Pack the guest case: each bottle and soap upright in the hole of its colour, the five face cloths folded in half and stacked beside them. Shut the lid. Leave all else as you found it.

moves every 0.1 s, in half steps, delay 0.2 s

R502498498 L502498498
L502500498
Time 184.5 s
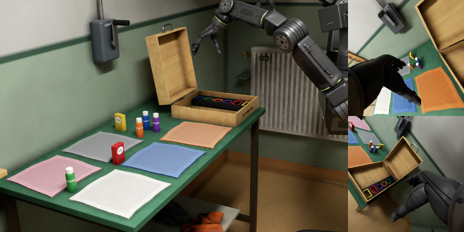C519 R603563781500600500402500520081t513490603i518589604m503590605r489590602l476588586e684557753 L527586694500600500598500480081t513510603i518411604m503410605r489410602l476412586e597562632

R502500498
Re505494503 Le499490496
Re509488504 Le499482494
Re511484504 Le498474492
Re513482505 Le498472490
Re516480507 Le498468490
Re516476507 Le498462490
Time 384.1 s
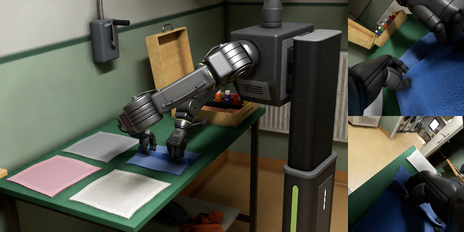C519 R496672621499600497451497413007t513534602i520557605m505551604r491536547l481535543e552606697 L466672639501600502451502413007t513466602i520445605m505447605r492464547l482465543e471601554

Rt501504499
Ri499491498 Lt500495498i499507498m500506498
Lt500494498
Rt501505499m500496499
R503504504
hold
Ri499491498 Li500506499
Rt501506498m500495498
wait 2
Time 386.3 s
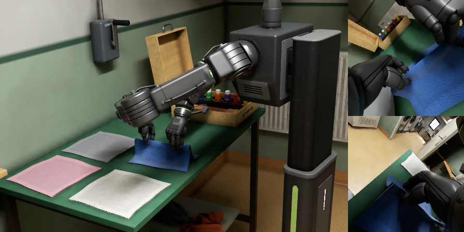C519 R496657622499600498451498413002t513535603i520550605m505549605r491536547l481535543e551599701 L466657639500600501451501413003t513466603i519449605m505451605r492464547l482465543e470595550

R505444527 L505444525
R510452539502500500500 L507452537
R510464551e519468535 L508462549498500500500
R510474559 L509472557
R510480561502500500500 L510478561
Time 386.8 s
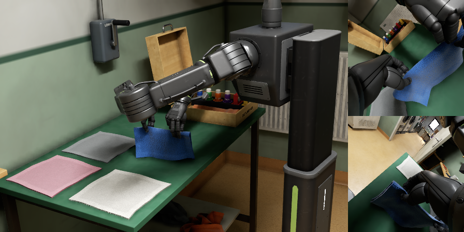C519 R497646629499600499451499413002t513535603i520550605m505549605r491536547l481535543e552593707 L466646645500600501451501413003t513465603i519449605m505451605r492464547l482465543e468592553

R510482561 L510480561
R509484557502500498500 L509482557e489500555
R510486551 L508484549
R508488541502502500500 L508488541
R507490533 L507490533
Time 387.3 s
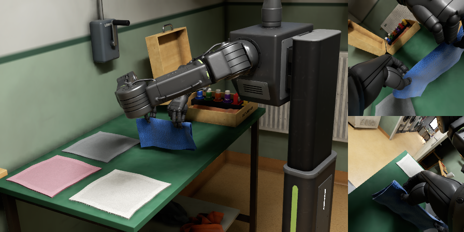C519 R498643640500600500451500413002t513535603i520550605m505549605r491536547l481535543e559589714 L468643656500600500451500413003t513465603i519449605m505451605r492464547l482465543e466593564

R507492523502500500500 L507492523498498500500
R505496515 L505494515
R504498507
R503498504 L503498504
hold
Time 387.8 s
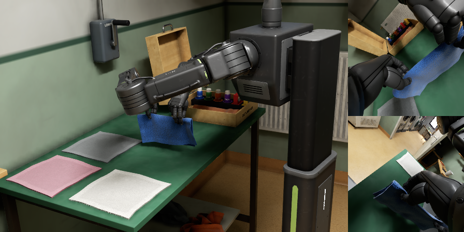C519 R499641645500600501451501413002t513535603i520550605m505549605r491536547l481535543e561588716 L468641661500600499451500413003t513466603i519449605m505451605r492464547l482465543e465593569

hold
hold
hold
hold
R504500499
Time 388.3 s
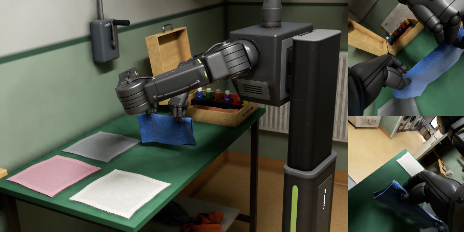C519 R499641645500600501451501413002t513535603i520550605m505549605r491536547l481535543e561588717 L468641661500600499451500413003t513466603i519449605m505451605r492464547l482465543e465593569

hold
hold
R502500500
hold
hold
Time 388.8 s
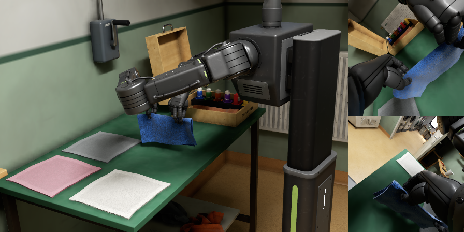C519 R499642645500600501451501413002t513535603i520550605m505549605r491536547l481535543e561588717 L468641661500600499451500413003t513466603i519449605m505451605r492464547l482465543e465593569

B500498500
B502490500
B505478500
B508465500
B509455499
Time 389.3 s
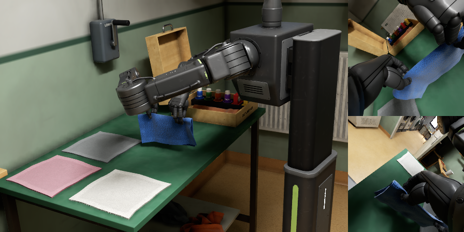C519 R500642648500600501451501413002t513535603i520550605m505549605r491536547l481535543e564588721 L470641664501600500451500413003t513465603i519449605m505451605r492464547l482465543e467593573

B511447499
B512441499
B513438500
B513438500
B513440499
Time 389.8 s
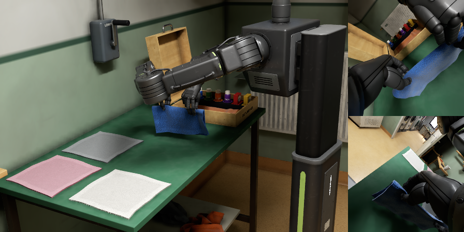C519 R517642678500600501451501413002t513535603i520550605m505549605r491536547l481535543e578588747 L486641695500600499451500413003t513466603i519449605m505451605r492464547l482465543e481593600

B511445499
B510452499
B508462500
B506473500
B503485500
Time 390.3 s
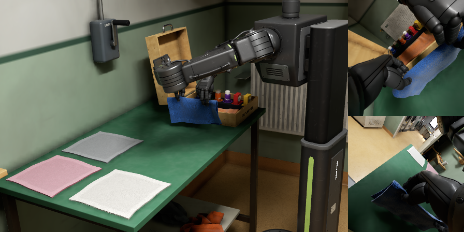C519 R530641703500600500451500413002t513535603i520550605m505549605r491536547l481535543e592588772 L500641719500600499451499413003t513466603i519449605m505451605r492464547l482465543e495593625

hold
hold
hold
hold
hold
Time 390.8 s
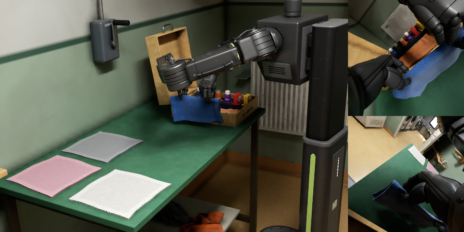C519 R530642703500600501451501413002t513535603i520550605m505549605r491536547l481535543e594588775 L500641720500600500451500413003t513466603i519449605m505451605r492464547l482465543e497593628

hold
hold
hold
hold
R505500503 L505500503
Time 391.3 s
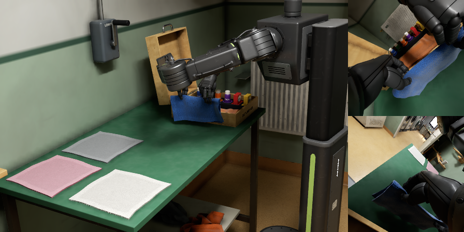C519 R531642704500600501451501413002t513535603i520550605m505549605r491536547l481535543e594588775 L500641720500600499451500413003t513466603i519449605m505451605r492464547l482465543e497593628

R508500511 L508500511
R514502520498500500500 L516502521498500502500
R522504530 L522504530496500503500
R531508543496500503500 L529506543495500503500
R537510554495500503500 L535508554495500505500
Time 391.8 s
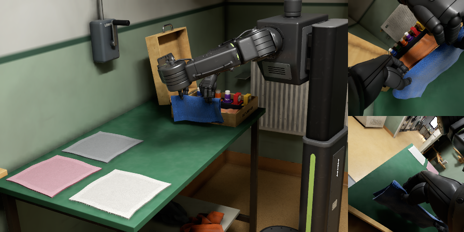C519 R533642707500600500451500413002t513535603i520550605m505549605r491536547l481535543e596588777 L503642724500600498451498413003t513466603i519449605m505451605r492464547l482465543e497593631

R538510560495500503500 L541510561493500505500
R541510561495500503500 L544512565493500505500
R539512562 L542512565493500505500
R541514561496498503500 L541512563493500505500
R539516562494498501500 L541514563491500506500
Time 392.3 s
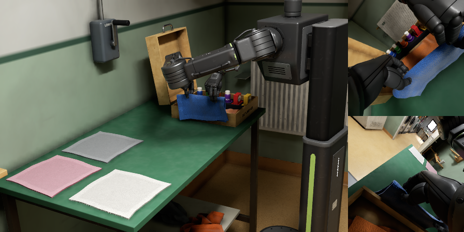C519 R539644718498600497451496413002t513535603i520550605m505549605r491536547l481535543e610590784 L509644735497600493451493413003t513466603i519449605m505451605r492464547l482465543e498595645

R539516562494500501500e561502518 L539516562491500508500
R533516555 L533514555491500506500e521496575
R527514545496500503500 L527512545493500505500
R520510531 L521508533495500505500
R514506520 L514506520
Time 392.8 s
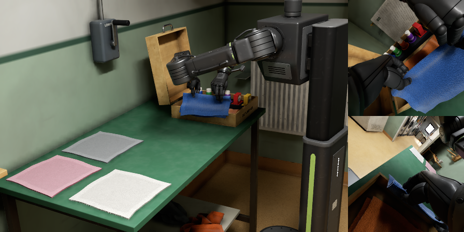C519 R546648730496600493451492413002t513535603i520550605m505549605r491536547l481535543e622591787 L516648747493599487451485414003t513466603i519449604m505451605r492464547l482465543e502595660

R508502509 L508502511498500502500
hold
hold
hold
hold
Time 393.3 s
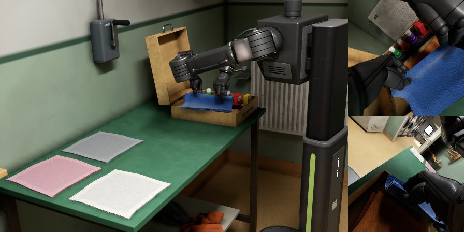C519 R548649733496600493451491413002t513535603i520550605m505549605r491536547l481535543e625591788 L518649750491598485452483414003t513466603i519449604m505451605r492464547l482465543e503595664

hold
hold
R499498496 L499500494
hold
hold
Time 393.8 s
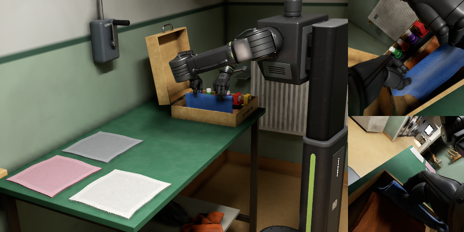C519 R548649733496600493451491413002t513535603i520550605m505549605r491536547l481535543e625591788 L518649750491598485452483414003t513466603i519449604m505451605r492464547l482465543e503595664

L502498498
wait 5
R502500500 L502500500
R502502502 L502502502498500500500
R505506505 L505506505
R507510507 L508510509496500503500
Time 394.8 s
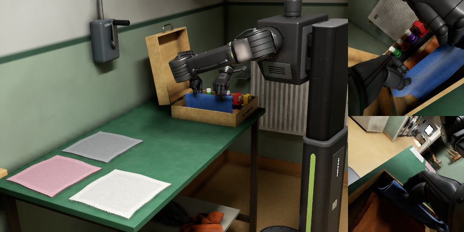C519 R548649733496600493451491413002t513535603i520550605m505549605r491536547l481535543e625591788 L518649750491599485452483414003t513466603i519449604m505451605r492464547l482465543e503595664

R511516512 L511516512496500503500
R511520516 L513518516495500503500
R514522520 L514522520495500503500
R514522520 L514522520495500503500
R515522522 L515522522496500503500
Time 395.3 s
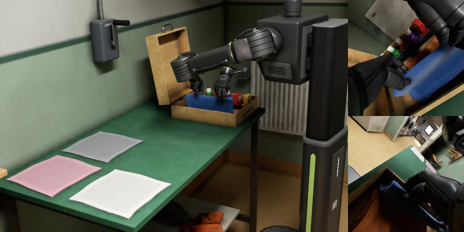C519 R550652736496600492451491413002t513535603i520550605m505549605r491536547l481535543e627593788 L520652753490598482452479415003t513466603i519449604m505451604r492464547l482465543e506596669

R512522520 L515522522496500503500
R514522520 L515522522496500503500
R514522520502500498500 L515522522496500503500
R515522522 L515522522496500503500
R515522522 L514522520496500503500
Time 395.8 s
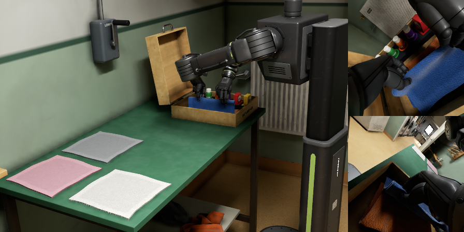C519 R552657740496600492451491413002t513535603i520550605m505549605r491536547l481535543e631595788 L522657757488597479452476416003t513466603i519449604m505451604r492464547l482465543e511597676

R515520522504500499500 L515520522497500505500
R515520522 L516518521497500505500
R515518522504500499500 L515518524496500503500
R515518522504500497500 L515518524496500503500
R512514520505500497500 L514514520496500503500
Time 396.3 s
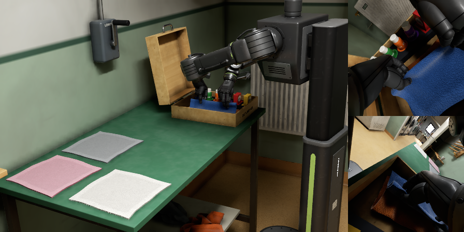C519 R555661745497600494451493413002t513535603i520550605m505549605r491536547l481535543e633596788 L525661762486596476453472416003t513466603i519449604m505451604r492464547l482465543e516599682

R511512516 L511510516
R508508511 L508506511498500502500
R505504505 L505504507
R502502502502500500500
R502500500
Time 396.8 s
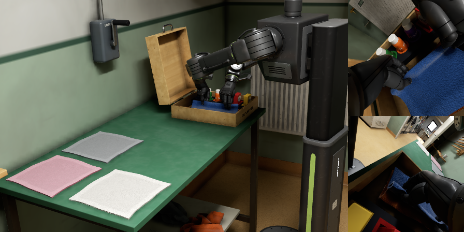C519 R557664749498600496451496413002t513535603i520550605m505549605r491536547l481535543e635596788 L527664766485595474453469417003t513466603i519449604m505451604r492464547l482465543e522599688

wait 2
Lt501492497
R500498498502500498500t500504499i499496499m500496499r500500501l501499502 L502498498502500498500t500496499i500503500m500503499r500501501l500500501
R500496498505500497500t500497501i499500500m501500500r501498505l500499503 L501496496504500497500t500503501i500500501m500499500r500502505l500501502
R500494498507500496500t500492501i500502500m501503500l501498506 L499494496507500496500t499508502i501497501m500496501r500503506l501502506
R499494496511500496500t500489501i500506500m500507500r500498506l500499503 L499492496509500494500t499511501i500495500m500493500r500501507l500501504
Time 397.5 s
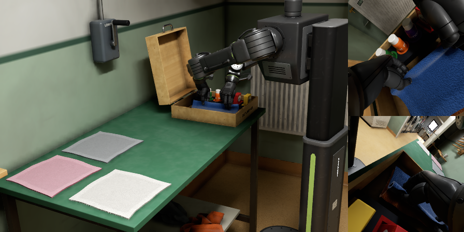C519 R557664750499600498451498413004t513533603i520550605m505549605r491535549l482535544e635596788 L527664767485595474453470417005t513467603i520449605m505451605r492465548l482465544e522599688

R499492496511500494500t499493501i501503500m500504500e483482505 L499492496513500493500t499508501i500498500m500496501
R502492498511500494500t500493500i500506500m500506500r500500503l500500501e485482505 L501492496513500493500t500507500i500496500m500495500l500500501
R502494498511500494500t500497500i500502500m500502500 L501494496511500494500t500502500i500498500m500498500l501501502
Rt500497500i500503500m500503500 L501494496t500502500i500497500m500497500
R500496498505500497500l501499502 L501496496505500497500
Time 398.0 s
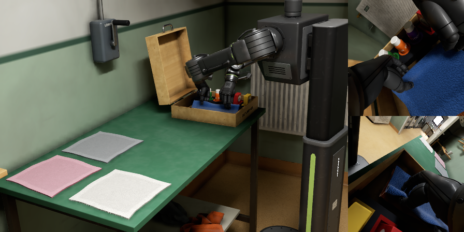C519 R557663750502600504451505413020t513523604i520556605m505556605r492534555l482533548e632593788 L527663767489597481452478415021t512478605i520445605m505444605r492466555l482467548e519601684

Lm500499500l500500501
Rl500500501
hold
hold
R502496498 L502496498
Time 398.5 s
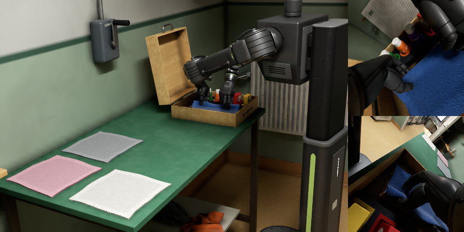C519 R558663750504600507451508413024t513521604i520557605m505558605r492534555l482533550e631592789 L528663767491598484452481415024t512479605i520442605m505442605r492466555l482467550e518601682

R502494500t500499500i500501500m500501500 L502492500504500499500t500501500i500499500m500499500
R504488501498500500500 L502486502507500496500
R505482503496500503500 L503482504509500494500e493494493
R505472503495500503500 L503474504511500494500
R502466502493500504500 L502468502511500494500
R502462500493500504500 L502462498
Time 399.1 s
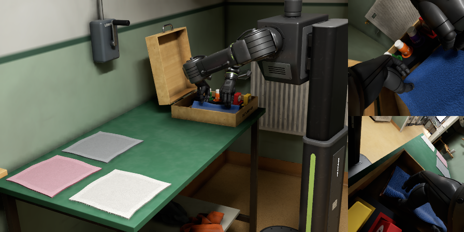C519 R558660751503600505451506413026t512520604i520558605m505559605r492534555l482533550e633591789 L528660768493599489451487414026t512480605i520441605m505441605r492466555l482467550e516600681

R499462496493500504500 L499460494505500497500
R499466496495500503500 L499464494
R499472494496500503500 L499470494
R499478496 L501478494502500498500
R499484496498500500500 L499484496
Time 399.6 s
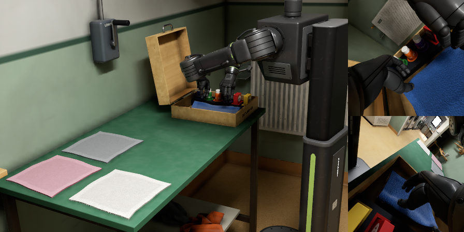C519 R558653751500600501451501413026t512520604i520558605m505559605r492534555l482533550e636589790 L528653768495600492451491413026t512480605i520441605m505441605r492466555l482467550e513598679

hold
hold
L501498496
hold
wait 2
R498498490t500499500i500501500m500501500 L498498490t500501500i500499500m500499500
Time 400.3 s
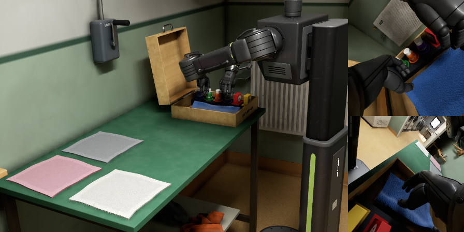C519 R558651751500600500451500413026t512520604i520558605m505559605r492534555l482533550e636589790 L528652768496600492451491413026t512480605i520441605m505441605r492466555l482467550e513598678

R495496483t500497500i500503500m500503500 L493496483t500503500i500498500m500498500
R487494468 L485494466502500500500i500498500m500498500
R482492451 L478490451504500499500i500498500m500498500
R474488430t500496500i500503500m500503500 L468488431505500497500t501504500i500496500m500496500
R466486413t500497500e442502493 L460486414505500497500t501502500i500498500m500498500
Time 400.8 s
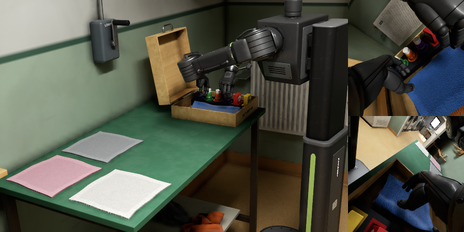C519 R556651747500600500451500413031t512518604i520561605m505561605r492534555l482533550e633589790 L526651764496600493451492413030t512482604i520439605m505439605r492466555l482467550e510598674

R460484404t500495500i500505500m500505500e429500490 L456484405505500497500t500506500i500495500m500495500e454496403
R459484398t500498500i500502500m500502500 L455484399505500497500t500502500i500498500m500498500
R459484396t500494500i500506500m500506500 L455484397505500495500t500507500i500494500m500494500
R458486392498500502500t500498500i500502500m500502500 L454488393t500502500i500498500m500499500
R459492386t500493500i500506500m500506500 L455492387503500495500t500507500i500493500m500494500
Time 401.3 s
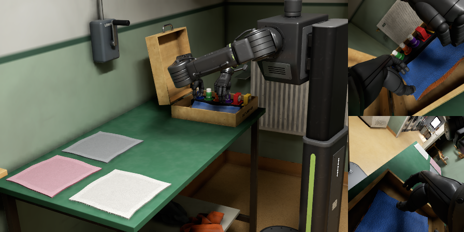C519 R547648726501600500451501413043t512512604i520567605m505567605r492534555l482533550e619590787 L516648744498600498451498413043t513488605i520433605m506433605r492466555l482467550e501598654

R458498382t500498500i500502500m500501500 L456498380504500497500t500502500i500498500m500498500
R457502378498500502500t501494500i500506500m500506500e404518448 L457502376505500497500t500506500i500494500m500493500
R455504378t501498500i500502500m500502500e404518440 L458506374505500497500t500502500i500498500m500498500e500484378
R457504378496502503500t500494500i500506500m500506500e409520433 L460508373505500497500t500506500i500494500m500494500
R458504382t500498500i500502500m500502500e416522427 L461506377504500497500t500503500i500498500m500498500
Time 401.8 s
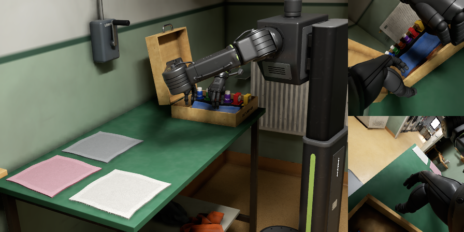C519 R538648702500600500451500413054t513506605i520573605m505573605r492534555l482533550e600593778 L507648719500600502451502413054t512494605i520427606m506427605r492466555l482467550e498597628

R465504395t500495500i500505500m500505500e429520431 L466506393504500497500t500505500i500495500m500495500
R470504412498500502500t500497500i500502500m500502500e443516440 L472504410i500497500
R479504437498500502500t500496500i500503500m500503500 L481504436502502498500t500503500
R488502460t500498500 L487502458
R494500479
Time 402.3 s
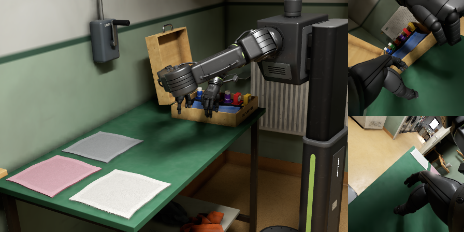C519 R531649683500600499451499413064t513501605i520577605m506577605r492534555l482533550e586597764 L501649700502600505451505413064t512499605i520422606m506422605r492466555l482467550e501592609

L500498490
hold
hold
hold
hold
